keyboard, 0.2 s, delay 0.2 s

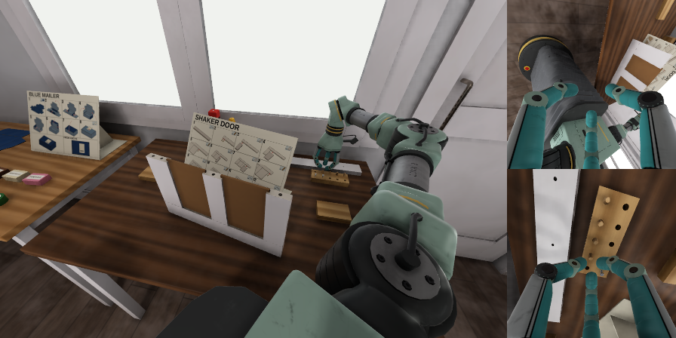R 299 481 641, 0 100 0, -49 0 -87, 17, tips 0 -17 147, 14 8 147, -14 8 146. L -445 210 -40, 38 82 43, -40 -27 87, 46, tips 0 31 146, 27 -15 146, -27 -16 146. Base. Head -48 38. Camera 548, 0 62 79, 100 0 0

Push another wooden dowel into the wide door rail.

R> f12 q1 x1 L> x1
